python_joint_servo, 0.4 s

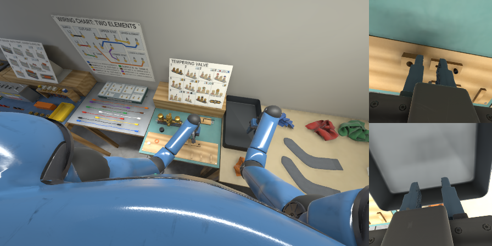R joints 18 20 87 0 -107 -18, 530 -361 142, 0 0 -100, 0 -100 0, 36. L joints -27 10 87 0 -98 27, 455 28 68, 0 1 -100, 0 -100 -1, 24. Torso joints 758. Base. Head 11 60. Camera 96 12 882, 49 9 -87, 19 -98 0
right.servo_j([0.311, 0.348, 1.516, -0.001, -1.866, -0.311])
right.gripper.move(0.036)
left.servo_j([-0.467, 0.179, 1.522, -0.006, -1.705, 0.468])
left.gripper.move(0.024)
torso.move(0.758)
base.move(0.000, 0.000, 0.000)
head.move(0.188, 1.050)

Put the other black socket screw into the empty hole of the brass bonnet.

right.servo_j([0.311, 0.347, 1.516, 0.000, -1.867, -0.311])
left.servo_j([-0.617, 0.202, 1.446, 0.000, -1.650, 0.619])
head.move(0.187, 1.050)
